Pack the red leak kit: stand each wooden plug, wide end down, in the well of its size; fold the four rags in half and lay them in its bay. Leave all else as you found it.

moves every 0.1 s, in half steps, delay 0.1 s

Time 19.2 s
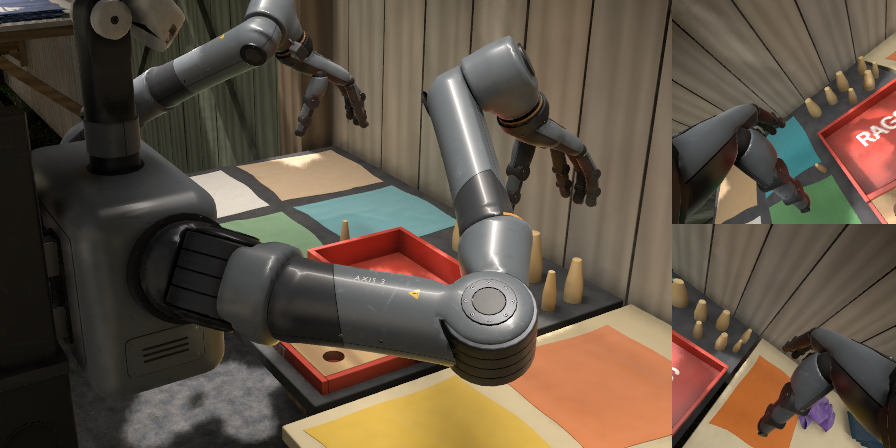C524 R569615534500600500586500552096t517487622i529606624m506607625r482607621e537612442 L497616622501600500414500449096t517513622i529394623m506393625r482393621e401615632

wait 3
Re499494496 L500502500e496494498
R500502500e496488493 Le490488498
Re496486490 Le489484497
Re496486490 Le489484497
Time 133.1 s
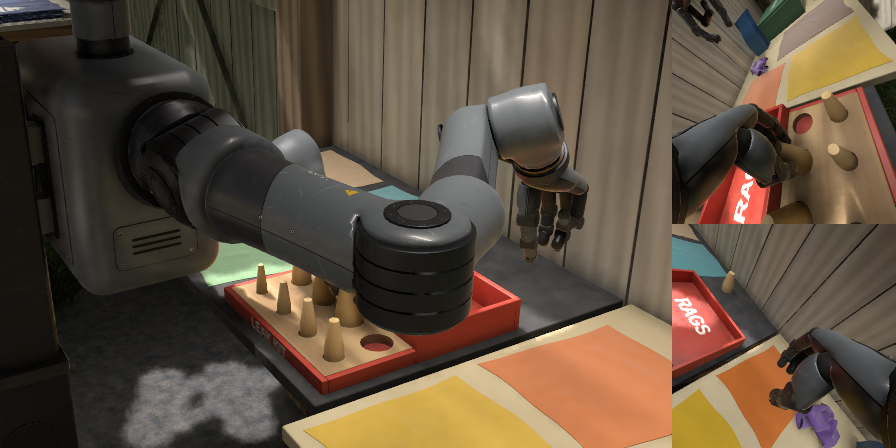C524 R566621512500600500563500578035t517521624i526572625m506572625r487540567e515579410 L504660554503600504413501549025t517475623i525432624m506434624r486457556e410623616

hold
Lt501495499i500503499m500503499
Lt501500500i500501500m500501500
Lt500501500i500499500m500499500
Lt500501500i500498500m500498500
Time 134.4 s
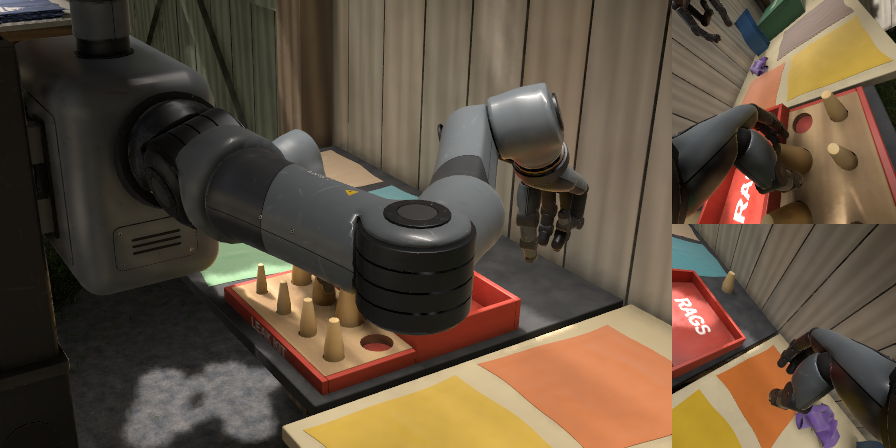C524 R566621512500600500563500578035t517521624i526572625m506572625r487540567e515579410 L504660554503600504413501549054t517489624i527418624m506418624r487460564e410623616

hold
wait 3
L500494500
L500486500
L500472500
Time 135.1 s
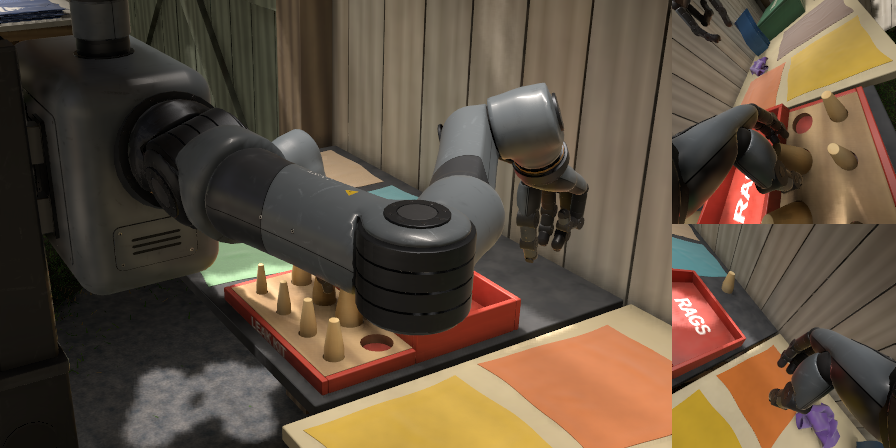C524 R566621512500600500563500578035t517521624i526572625m506572625r487540567e515579410 L504660554503600504413501549055t517489624i527418624m506418625r487460567e410623616

L500458500499498501500
L503444503500496503500
L508436509500494503500
L526448533500488500500
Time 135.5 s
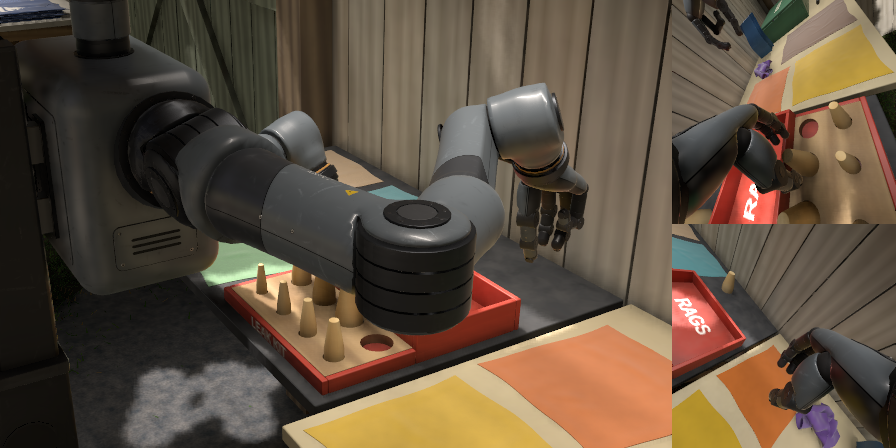C524 R566621512500600500563500578035t517521624i526572625m506572625r487540567e515579410 L504651554502600503412500548055t517489624i527418624m506418625r487460567e412621618

L543470561500480500500
L554486575499476501500
L557494578497476500500
L557498578499474499500
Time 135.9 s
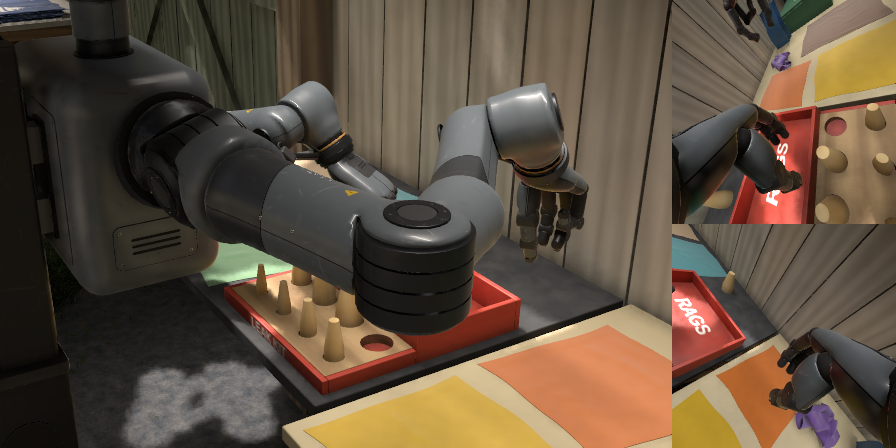C524 R566621512500600501563500578035t517521624i526572625m506572625r487540567e515579410 L511644563501600504408500538055t517489624i527418624m506418625r487460567e416617620

L554500578500474500500
L555500580500474500500
L555498580500474497500
L555498580500476497500
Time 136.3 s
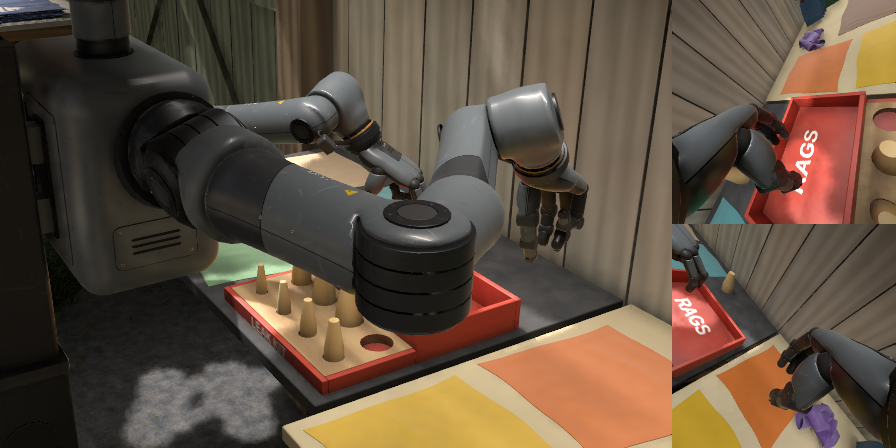C524 R566621512500600500563500578035t517521624i526572625m506572625r487540567e515579410 L524644582499600502402499518055t517489624i527418624m506418625r487460567e420615621

L555498580500476500500
L555498580500474500500
L555500577500474497500e537486498
L555500577500474497500
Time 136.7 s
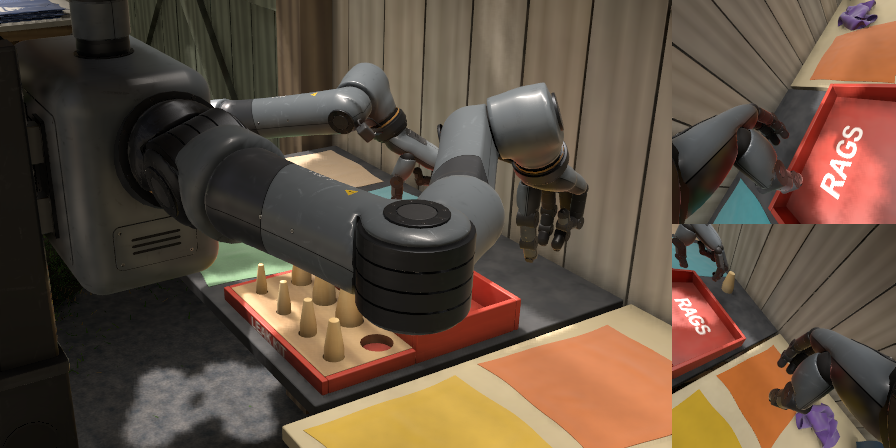C524 R566621512500600500563500578035t517521624i526572625m506572625r487540567e515579410 L537644599499600501400499499055t517489624i527418624m506418625r487460567e427614620

L555498580500474497500
L555498580501476499500
L554500575501476499500
L549510567500478497500
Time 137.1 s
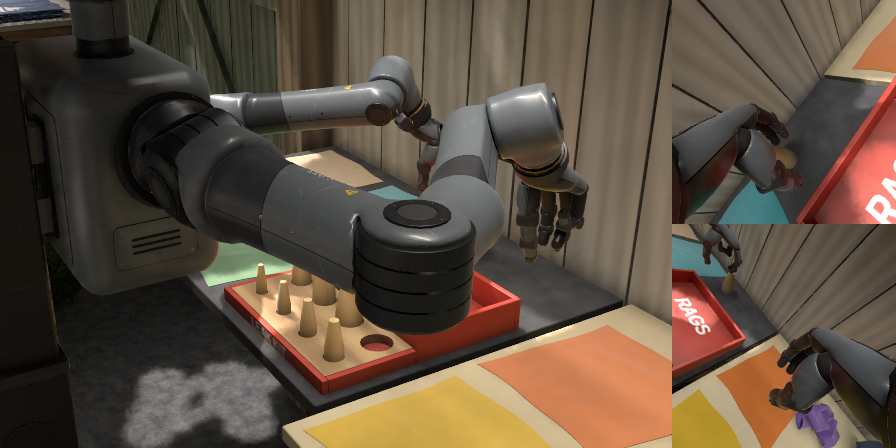C524 R566621512500600500563500578035t517521624i526572625m506572625r487540567e515579410 L549644617499600500402499480055t517489624i527418624m506418625r487460567e437610619

L540520558501482499500
L531524545501488499500
L523524531501492499500
L515522519501494499500
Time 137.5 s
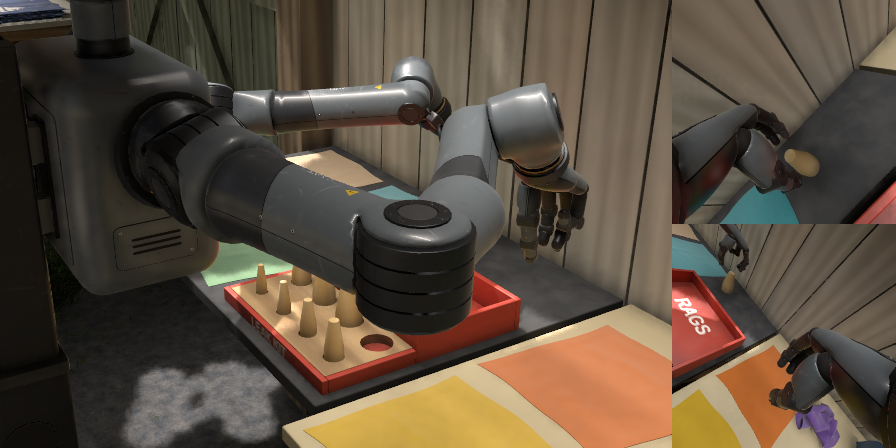C524 R566621512500600500563500578035t517521624i526572625m506572625r487540567e515579410 L558647629499600500406499467055t517489624i527418624m506418625r487460567e446608615

L508514512
hold
hold
hold
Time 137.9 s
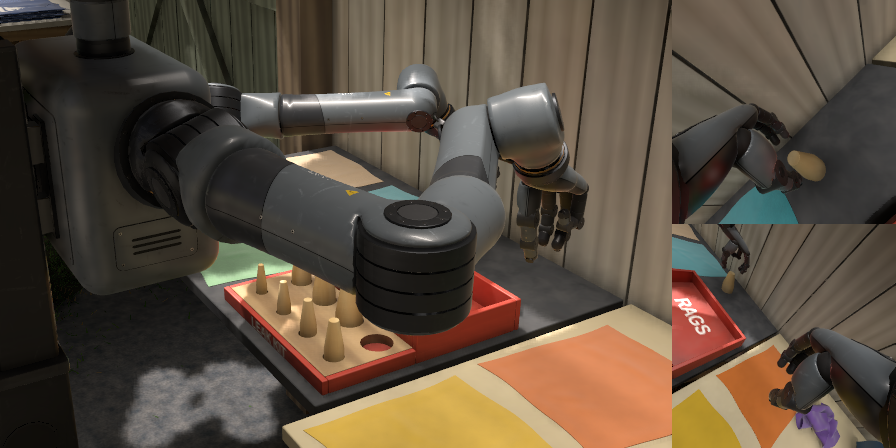C524 R566621512500600500563500578035t517521624i526572625m506572625r487540567e515579410 L560651632500600500406500465055t517489624i527418624m506418625r487460567e448608614

L500500500
hold
hold
L500504500
L500508500
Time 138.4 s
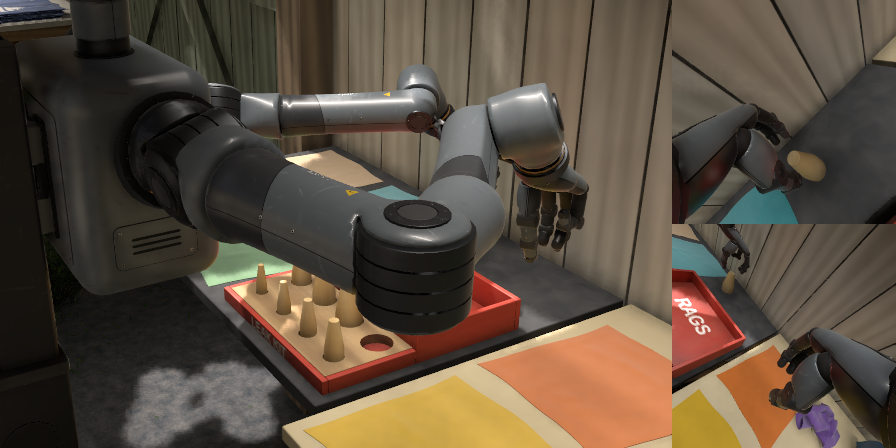C524 R566621512500600500563500578035t517521624i526572625m506572625r487540567e515579410 L560651632500600500406500465055t517489624i527418624m506418625r487460567e448608614

L500516500
L500524500
L499532501
L499534501
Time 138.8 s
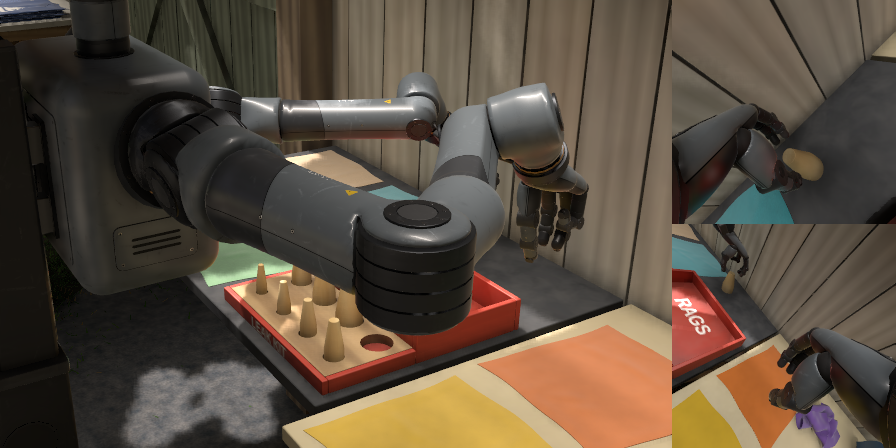C524 R566621512500600500563500578035t517521624i526572625m506572625r487540567e515579410 L560655632500600500406500465055t517489624i527418624m506418625r487460567e448609613

L500532500
L500528500
L500520500
L500512500
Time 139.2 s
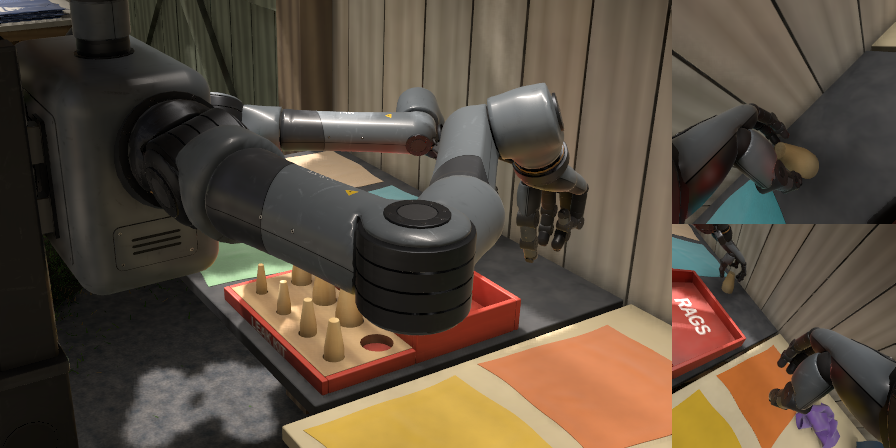C524 R566621512500600500563500578035t517521624i526572625m506572625r487540567e515579410 L560662632500600500406500465055t517489624i527418624m506418625r487460567e449612611

hold
L499502501
hold
hold
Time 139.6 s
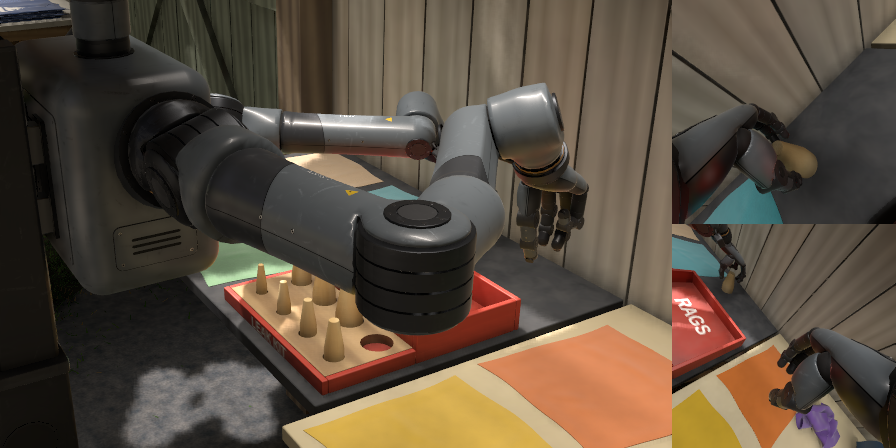C524 R566621512500600500563500578035t517521624i526572625m506572625r487540567e515579410 L560663632500600500406500465055t517489624i527418624m506418625r487460567e449612611

Lt500497500i500503500m500503500
Lt500495500i500505500m500505500
Li500505500m500505500
Lt500496500i500505500m500505500
Lt500496500i500505500m500505500
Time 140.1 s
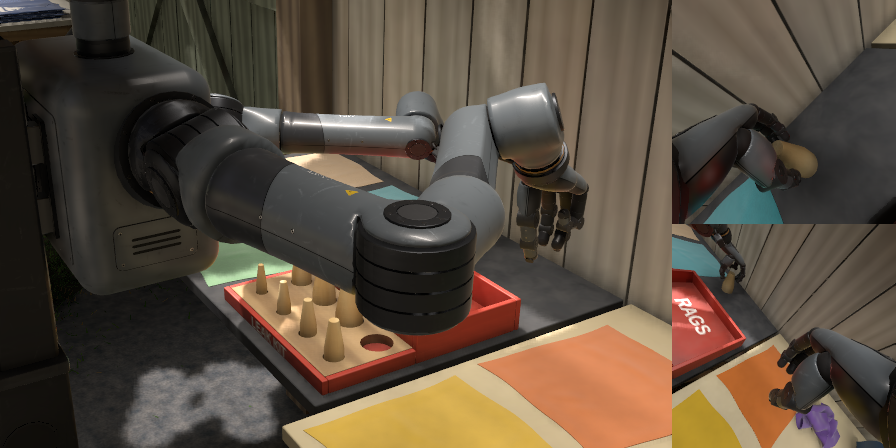C524 R566621512500600500563500578035t517521624i526572625m506572625r487540567e515579410 L560663632500600500406500465045t517485624i526423624m506423625r487460567e449612611

Lt500496500i500504500m500505500
Lt500496500i500504500m500505500
Lt500496500i500504500m500505500
Lt500495500i500504500m500505500
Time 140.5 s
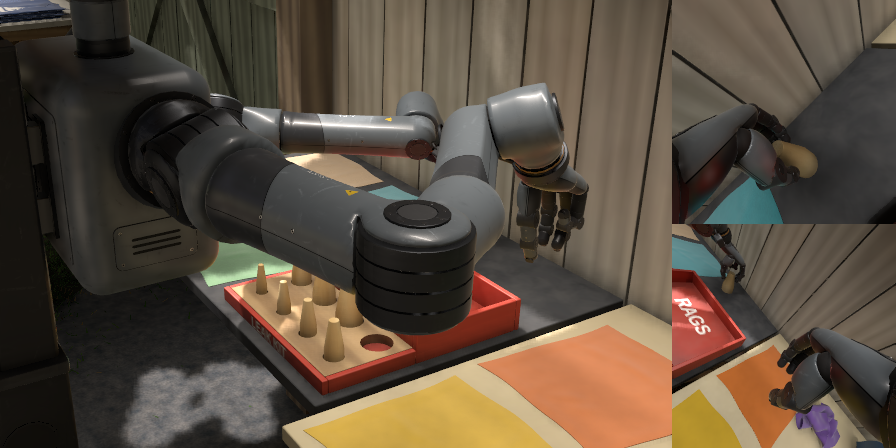C524 R566621512500600500563500578035t517521624i526572625m506572625r487540567e515579410 L560663632500600500406500465035t517480624i526428624m506429625r487460567e449612611

Lt500495500i500504500m500505500
Lt499500500i500499500m500505500
Lt500497499i500501499m500501499
Lt500493498i500503499m500502498r500500499
Lt501491498r500500497
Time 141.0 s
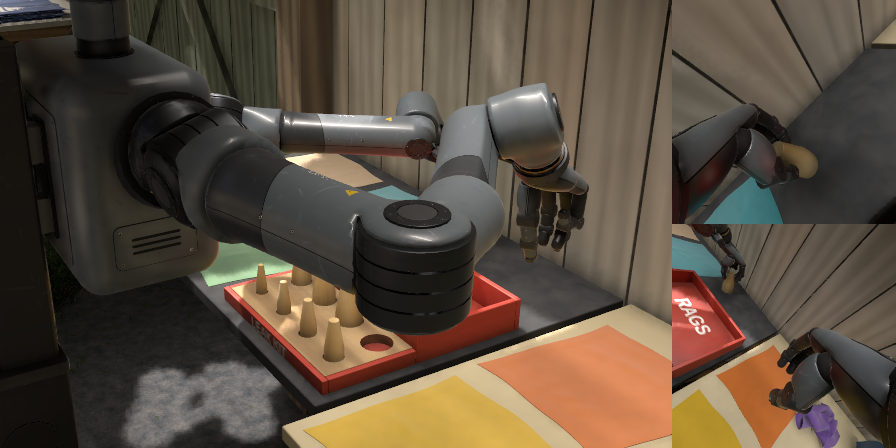C524 R566621512500600500563500578035t517521624i526572625m506572625r487540567e515579410 L560663632500600500406500465030t517478624i526430624m506433625r487460567e449612611

Lm500503499
Li500504500r500500497
Lt501494499r500500497
Lr500500497
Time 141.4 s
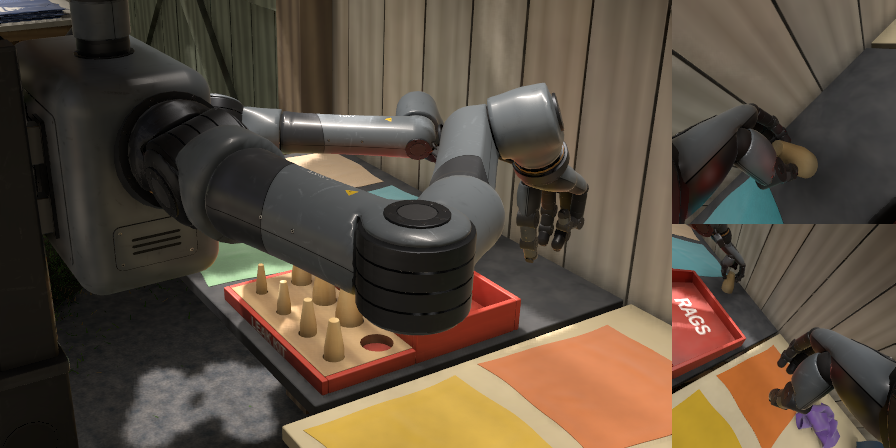C524 R566621512500600500563500578035t517521624i526572625m506572625r487540567e515579410 L560663632500600500406500465029t517476623i526430624m506432624r487460563e449612611

hold
L500498500t500493499r500500497
L499494499
L499486499m500504499r500499497
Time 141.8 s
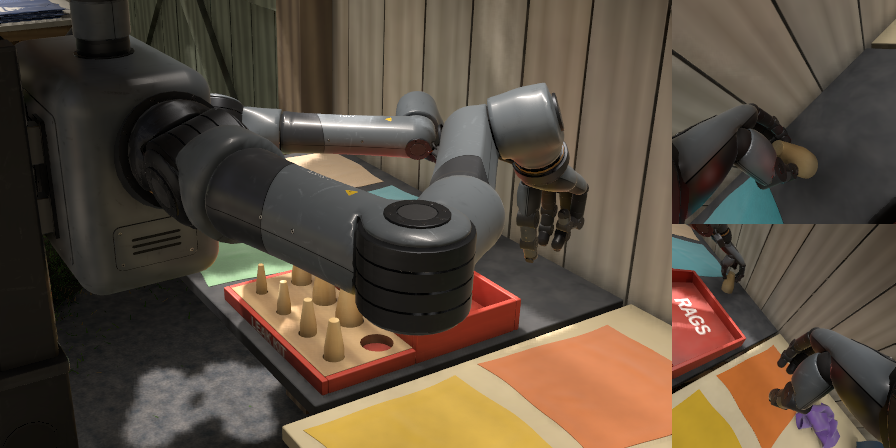C524 R566621512500600500563500578035t517521624i526572625m506572625r487540567e515579410 L560663632500600500406500465029t517477623i526430625m506433624r487460560e449612611

L499472499
L499458499t501492499i500504499r500499499
L499444499500502500500
L496434493r500499499e495474518
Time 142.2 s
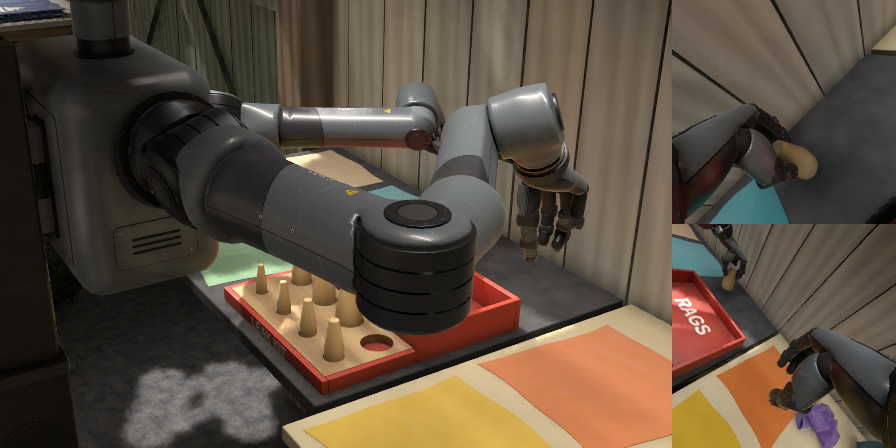C524 R566621512500600500563500578035t517521624i526572625m506572625r487540567e515579410 L560657632500600500406500465028t517476623i526430625m506433624r487459557e448611612

L488432476500506500500
L479438454500510500500i500505499r500499499
L468464434499514501500t501491498
L463488419499516501500t501490498
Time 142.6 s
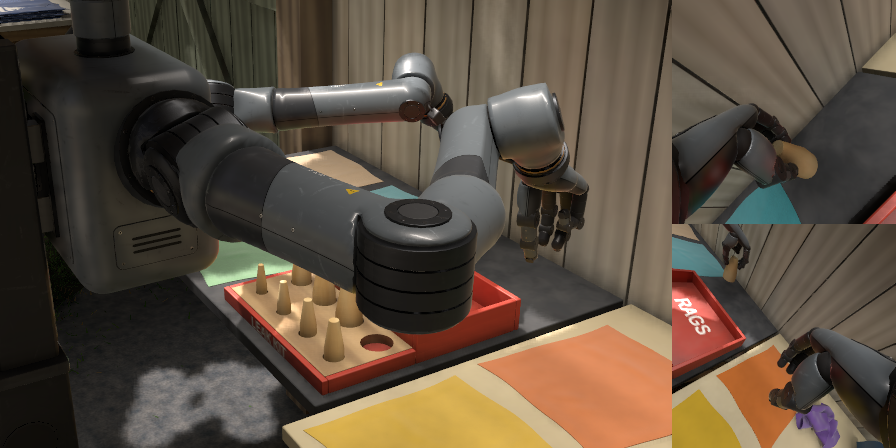C524 R566621512500600500563500578035t517521624i526572625m506572625r487540567e515579410 L557643627500600501405501469028t517476624i526431625m506433624r486458556e445607616

L459500412499516501500t501489498i499507499m500506499
L459502412499518501500
L459502412499518501500
L459502412499516501500
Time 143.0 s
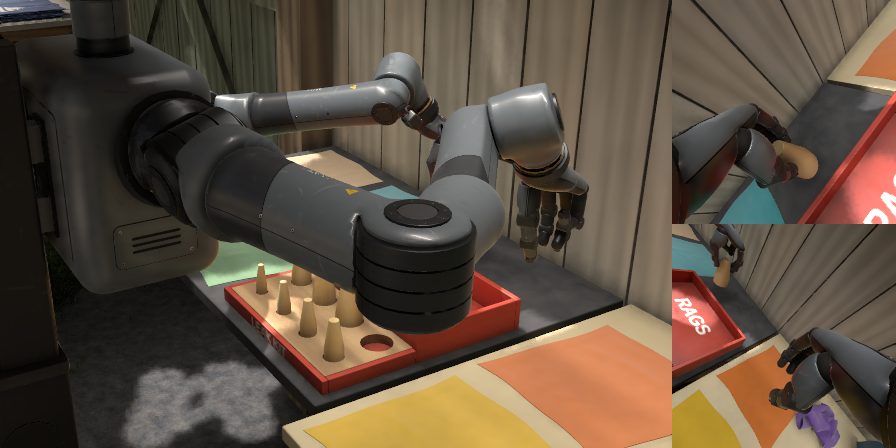C524 R566621512500600500563500578035t517521624i526572625m506572625r487540567e515579410 L549641609500600500402500481028t517476624i526431625m506433625r486457556e438611618

L459502412500516503500
L459502412501518501500
L459502412500518500500e486510500
L459500412499518501500
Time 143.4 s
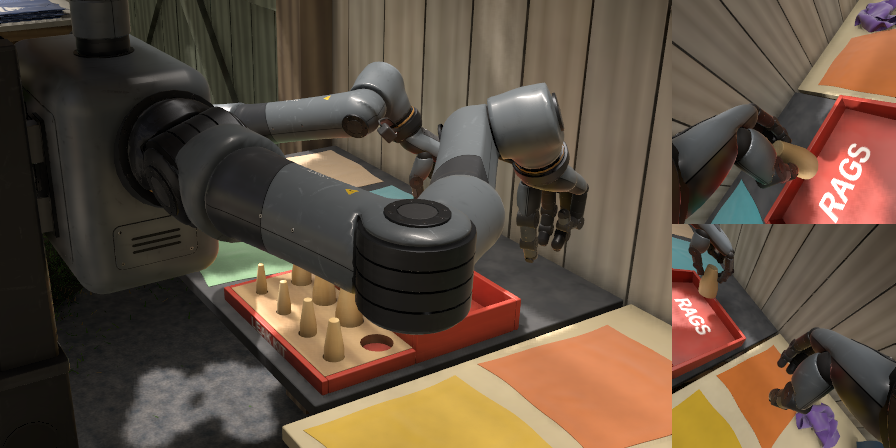C524 R566621512500600500563500578035t517521624i526572625m506572625r487540567e515579410 L540641590500600501400500493028t517476624i525431625m506434625r486457556e433615617

L459500412499516501500
L459500412499516501500
L459500412499518501500
L459500412499518501500
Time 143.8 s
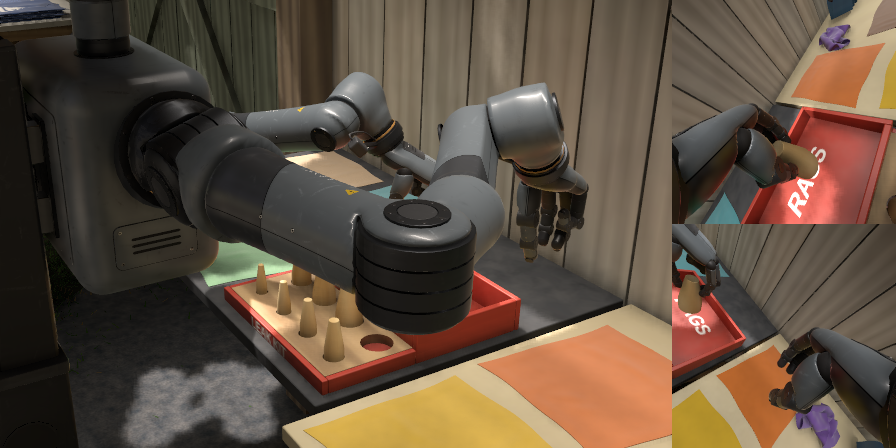C524 R566621512500600500563500578035t517521624i526572625m506572625r487540567e515579410 L531641572500600500400500505028t517476624i525431625m506434625r486457556e431618616

L461500414500516500500
L461502414501516501500
L459502415500518503500
L462506418499518501500
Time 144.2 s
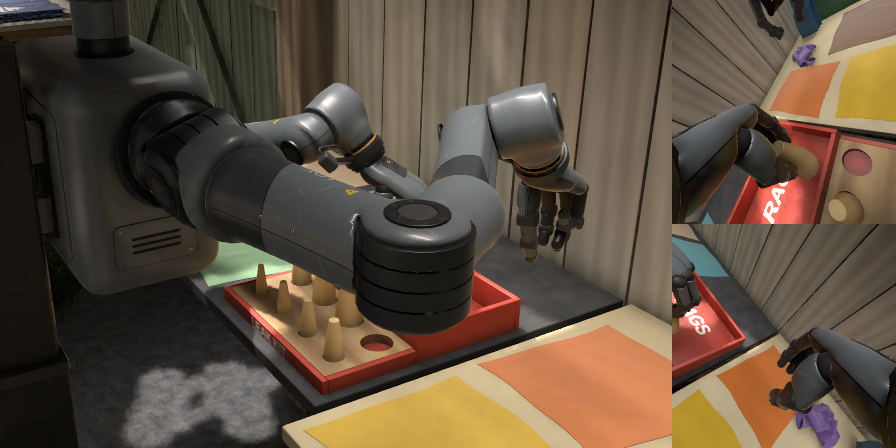C524 R566621512500600500563500578035t517521624i526572625m506572625r487540567e515579410 L522641553500600501402500518028t517476624i525431625m506434625r486457556e433622613

L468524434499514501500
L476542457499510501500
L484548477
L492544491499504501500
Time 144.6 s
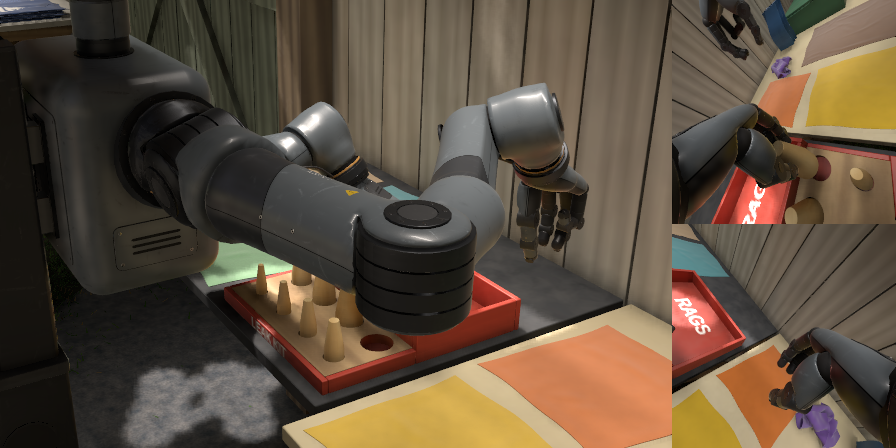C524 R566621512500600500563500578035t517521624i526572625m506572625r487540567e515579410 L515646539499600500404499528028t517476624i525431625m506434625r486457556e434625609

L496532498
L499520501
hold
L499502499
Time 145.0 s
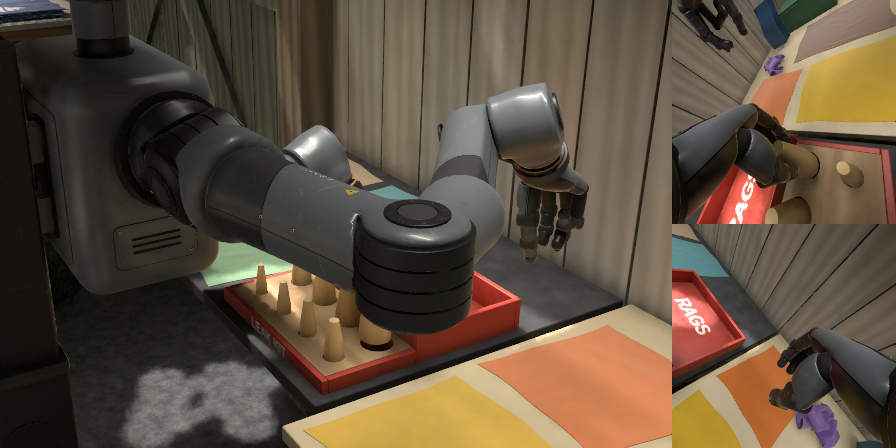C524 R566621512500600500563500578035t517521624i526572625m506572625r487540567e515579410 L514653537499600500405499530028t517476624i525431625m506434625r486457556e431627608

hold
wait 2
L501500499
L503502500
L503502500
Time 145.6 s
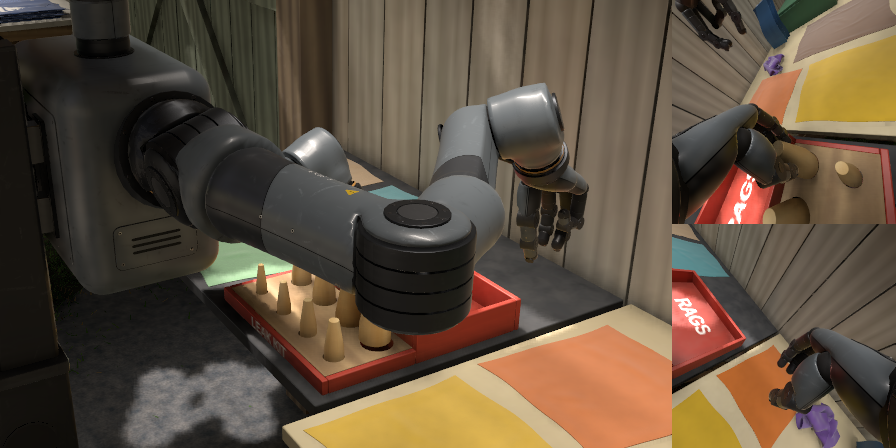C524 R566621512500600500563500578035t517521624i526572625m506572625r487540567e515579410 L514653537499600499405499530028t517476624i525431625m506434625r486457556e431627608

L501502499
L501502499
hold
hold
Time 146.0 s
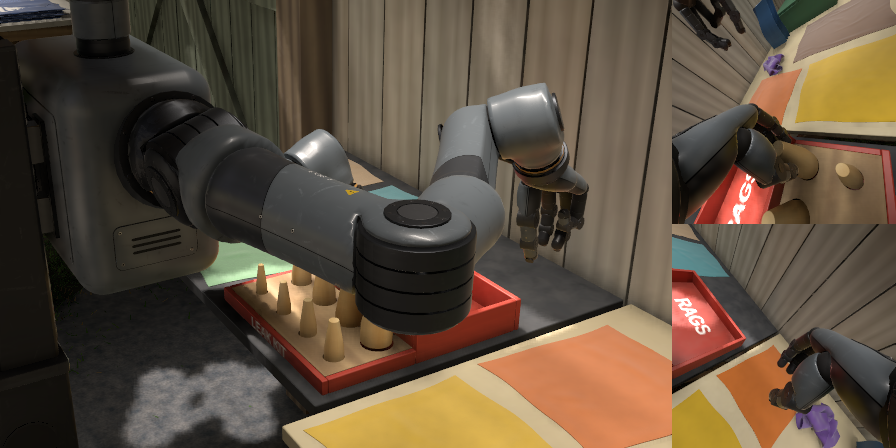C524 R566621512500600500563500578035t517521624i526572625m506572625r487540567e515579410 L515654537499600499405499530028t517476624i525431625m506434625r486457556e431628608

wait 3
L500500503
hold
L499502501
L499504499
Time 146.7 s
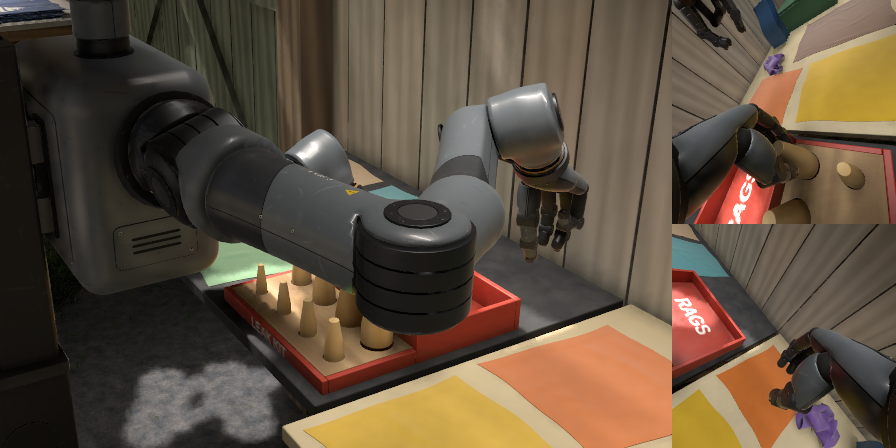C524 R566621512500600500563500578035t517521624i526572625m506572625r487540567e515579410 L515654537499600499405499530028t517476624i525431625m506434625r486457556e431627608

L500506500
L500506500e501496504
L500506500
L500504500
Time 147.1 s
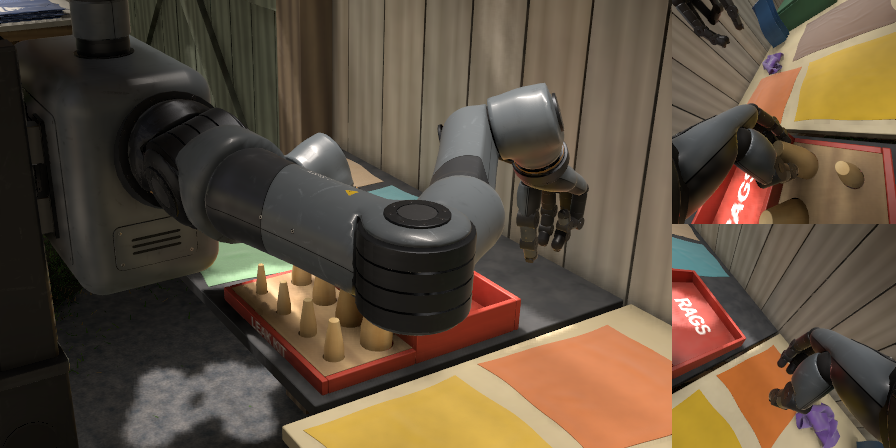C524 R566621512500600500563500578035t517521624i526572625m506572625r487540567e515579410 L515656537499600500405499530028t517476624i525431625m506434625r486457556e430627608

L500504500
hold
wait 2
L500502500
L500506500
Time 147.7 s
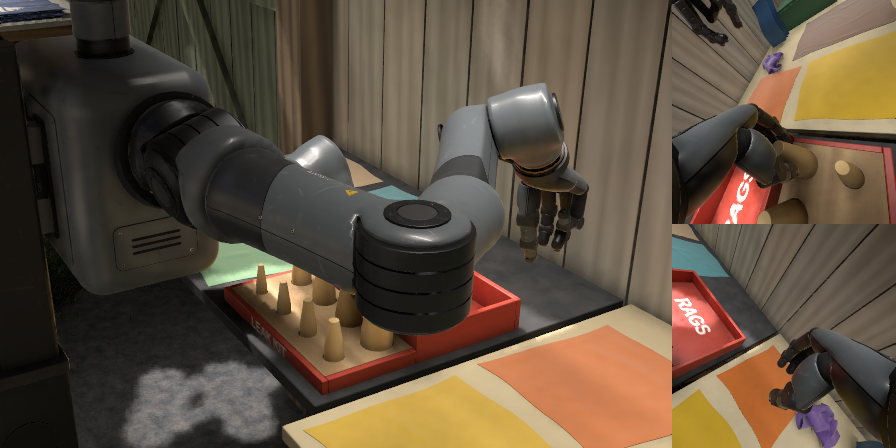C524 R566621512500600500563500578035t517521624i526572625m506572625r487540567e515579410 L515656537499600499405499530028t517476624i525431625m506434625r486457556e430627608

L497508500
L497508500
L500508500
L500508500
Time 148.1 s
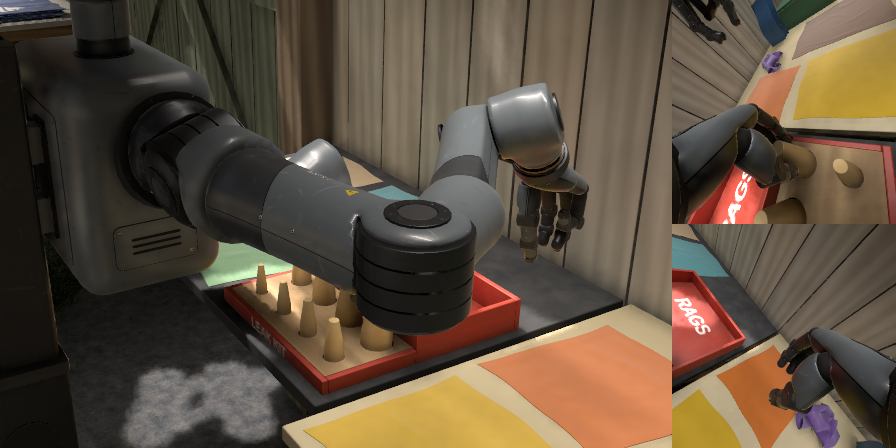C524 R566621512500600500563500578035t517521624i526572625m506572625r487540567e515579410 L515658537499600499405499530028t517476624i525431625m506434625r486457556e430628608

hold
hold
Lt501492499i500505499m500504499
Lt500497500i500502500m500501500
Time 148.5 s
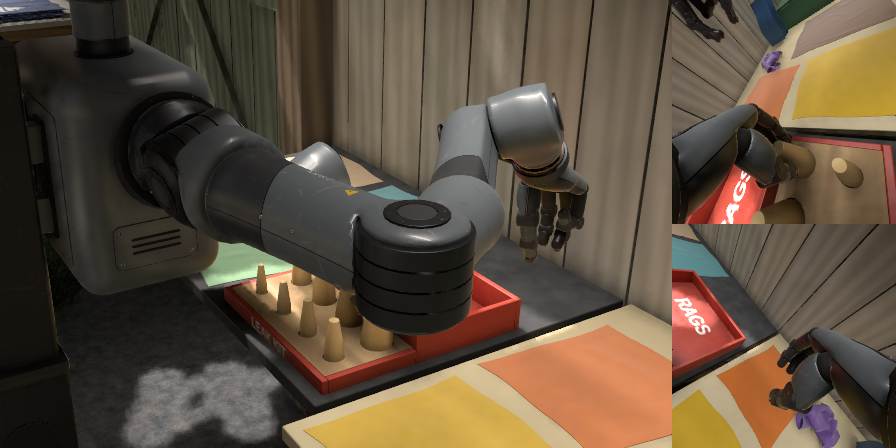C524 R566621512500600500563500578035t517521624i526572625m506572625r487540567e515579410 L515659537499600499405499530028t517477624i525431625m506434625r486457556e429628608

Lt500501500i500499500m500499500
Li500498500m500498500
Lt500501500i500498500m500498500
Lt500502500i500497500m500497500
Lt500505500i501495500m500493500r500501502
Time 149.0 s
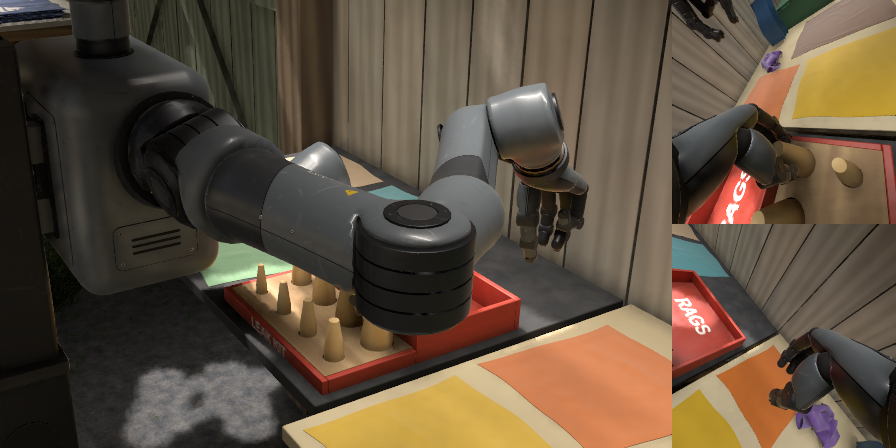C524 R566621512500600500563500578035t517521624i526572625m506572625r487540567e515579410 L515659537499600499405499530032t517479624i526430625m506432625r486457556e429628608

Lt500510500i501490500m500488500r500501505
Lt500510500i501489500m500487500r500503506
Lm500491499r500502506
Lt500503499r500501505
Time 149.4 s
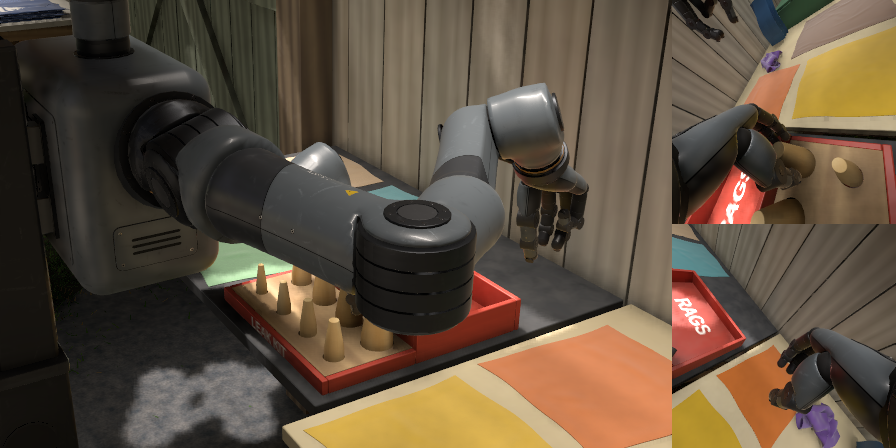C524 R566621512500600500563500578035t517521624i526572625m506572625r487540567e515579410 L515659537499600499405499530051t517487624i527420625m506420625r487459561e429628608

Lr500500504
hold
hold
L500494500
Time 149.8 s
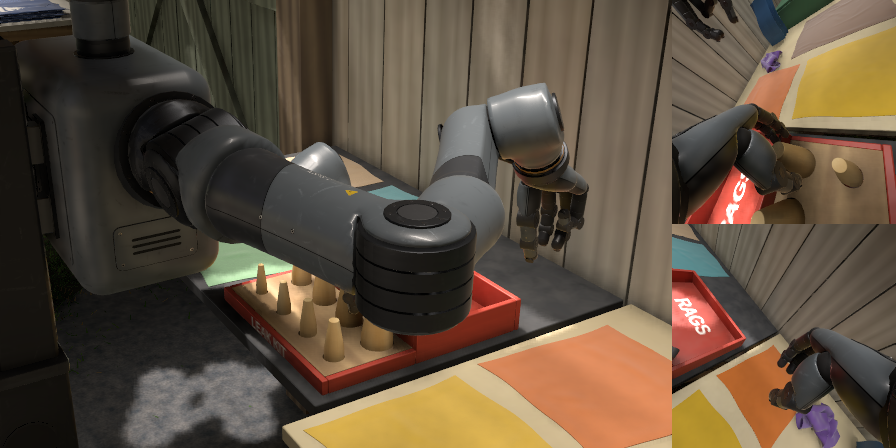C524 R566621512500600500563500578035t517521624i526572625m506572625r487540567e515579410 L515659537499600499405499530057t517490623i527416625m506416624r487460566e429628608

L500486500
L500474500
L500462500501500499500
L500446500
